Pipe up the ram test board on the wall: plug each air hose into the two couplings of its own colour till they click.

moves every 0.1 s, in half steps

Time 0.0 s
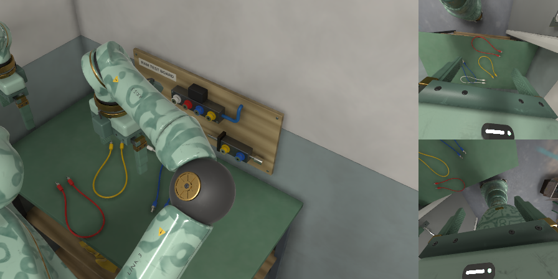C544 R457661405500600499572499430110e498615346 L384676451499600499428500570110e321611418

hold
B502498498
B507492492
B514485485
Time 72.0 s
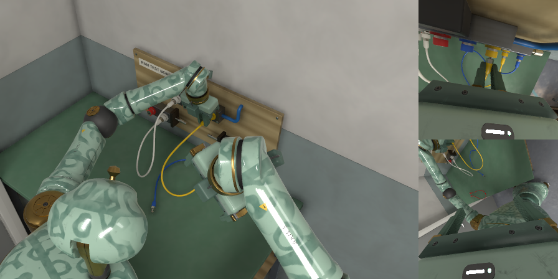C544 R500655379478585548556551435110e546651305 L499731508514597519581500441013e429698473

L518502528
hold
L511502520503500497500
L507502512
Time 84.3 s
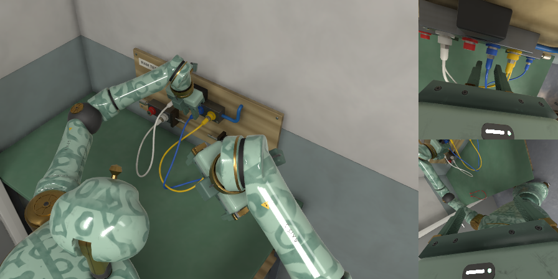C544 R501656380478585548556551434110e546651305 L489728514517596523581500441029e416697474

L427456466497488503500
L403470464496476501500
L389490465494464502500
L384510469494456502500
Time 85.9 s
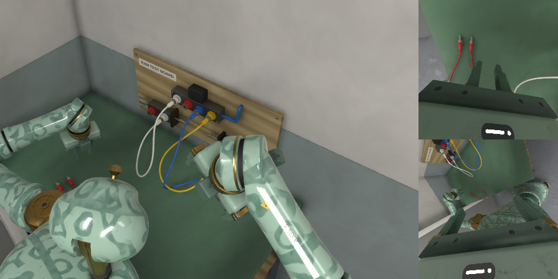C544 R501656379478585548556551434110e546651305 L399757493487597519583500556029e349707440

L430572488503482503500e473520453
L445564490502490501500e479520460
L461554494502496501500e486520471
L474540497
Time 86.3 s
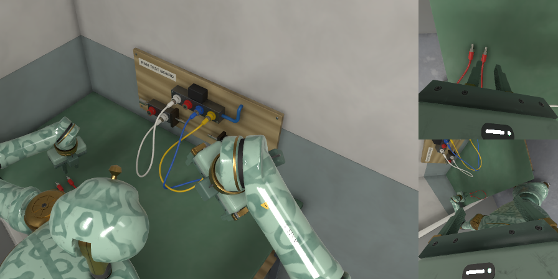C544 R501656379478585548556551434110e546652305 L387772491484597520577500563029e344711431

L487526499501502502500
L494514500
hold
hold
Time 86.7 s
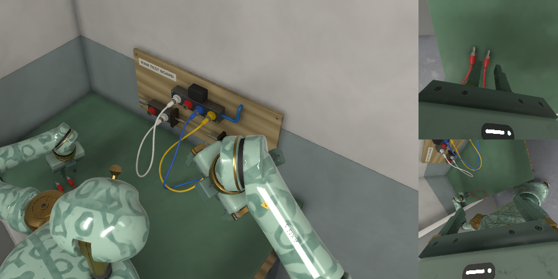C544 R501656380478585548556551434110e546652305 L385776491484597520578500563029e344712430

hold
L499516498
L499532496
L499540498
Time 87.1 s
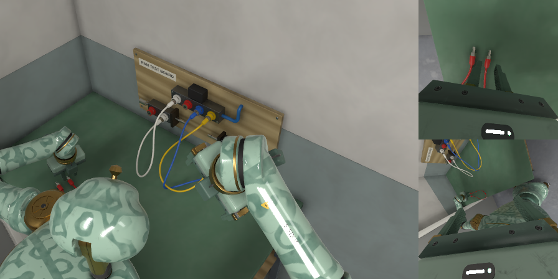C544 R501656380478585548556551434110e546652305 L385780491483597520578500563029e344712430

L499540498e505496509
L498534501e502492508
L497528503e505492511
L497520503e505490511
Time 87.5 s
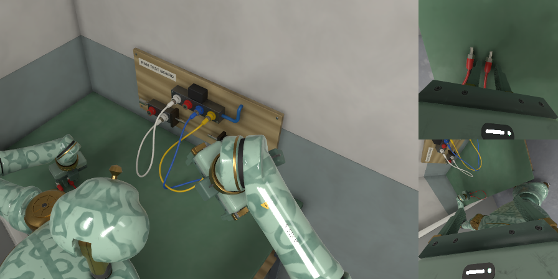C544 R501656379478585548556551434110e546652305 L385788491484597520578500563029e345711433

L496514501e501494504
L498506501e501496502
hold
hold
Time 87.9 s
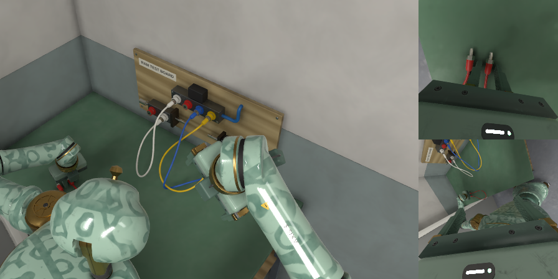C544 R501656379478585548556551434110e546652305 L385789491484597520578500563029e345710434

L500502500500498500472
hold
hold
hold
L501498502
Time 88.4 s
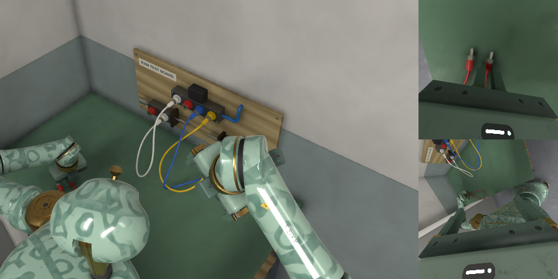C544 R501656379478585548556551434110e546652305 L384789491483597520577501564013e346710434

L505482503
L510460508499502498500
L527438524498512499500
L546424539498522499500
